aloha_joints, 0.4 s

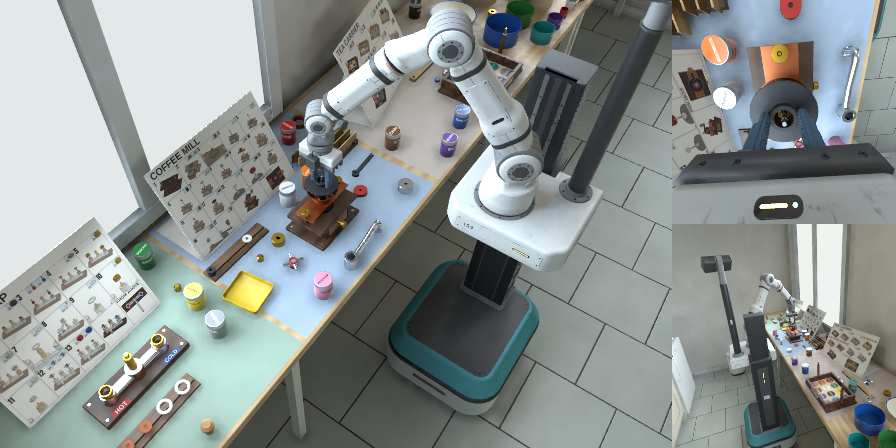R joints 58 28 108 0 44 121, 325 -430 185, 0 0 -100, -1 100 0, 37. Torso joints 595. Base. Camera 1214 266 1410, -50 -37 -78, -59 81 0
[1.018, 0.492, 1.887, -0.002, 0.765, 2.117, 0.34, 0.595, 0.000, 0.000, 0.000]

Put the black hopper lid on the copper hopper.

[1.018, 0.510, 1.894, -0.002, 0.740, 2.117, 0.30, 0.595, 0.000, 0.000, 0.000]
